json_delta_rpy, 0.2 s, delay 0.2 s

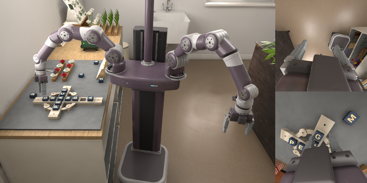R 163 -671 92, 26 -1 -97, -65 -74 -16, 50. L 398 502 160, 0 0 -100, 0 -100 0, 94. Base. Camera 1301 180 932, -82 -15 -55, -18 98 0

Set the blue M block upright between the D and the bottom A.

{"right": {"position": {"x": -11.3, "y": -36.2, "z": -4.1}, "rotation": {"roll": -0.7, "pitch": 3.2, "yaw": -15.5}}, "left": {"position": {"x": 0.1, "y": -0.4, "z": 0.2}}}
